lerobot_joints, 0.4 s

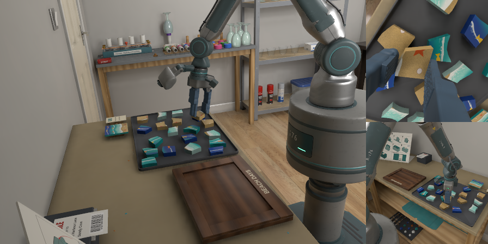R joints 23 28 118 16 26 35, 511 -177 66, 20 4 -98, 93 30 20, 42. Torso joints 90. Base. Camera 856 878 515, -25 -88 -40, -95 30 -8
{"j1.pos": 23.5, "j2.pos": 27.7, "j3.pos": 117.7, "j4.pos": 15.7, "j5.pos": 25.9, "j6.pos": 35.1, "grip.pos": 47, "t1.pos": 89.9, "forward.pos": 0.0, "left.pos": 0.0, "turn_left.pos": 0.0}

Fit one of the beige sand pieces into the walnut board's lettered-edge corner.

{"j1.pos": 11.1, "j2.pos": 26.7, "j3.pos": 119.8, "j4.pos": 20.5, "j5.pos": 28.7, "j6.pos": 13.6, "grip.pos": 42, "t1.pos": 89.9, "forward.pos": 0.0, "left.pos": 0.0, "turn_left.pos": 0.0}
